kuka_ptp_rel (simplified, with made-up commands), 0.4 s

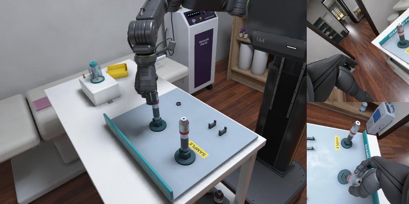R joints 107 23 -114 69 112 -68 -4, 592 -118 153, -30 -30 -90, 64 64 -43, 32, tips 13 17 104, 20 61 105, 5 61 105, -8 34 55, -18 33 49. L joints -22 114 30 121 84 -58 51, 482 303 244, 0 0 -100, -100 0 0, 81, tips 13 10 103, 18 -89 104, 3 -89 105, -11 -90 102, -24 -88 86. Torso joints 713. Base. Camera 898 385 540, -42 -70 -58, -82 57 -10

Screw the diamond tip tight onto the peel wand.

R: PTP_REL {A1 -0.62, A2 -3.24, A3 -0.41, A4 -5.23, A5 8.79, A6 -7.47, A7 -50.99}
R: GRIP(31.8)
L: PTP_REL {A1 0.06, A2 -0.04, A3 -0.01, A4 0.02, A5 0.01, A6 -0.04, A7 -0.02}
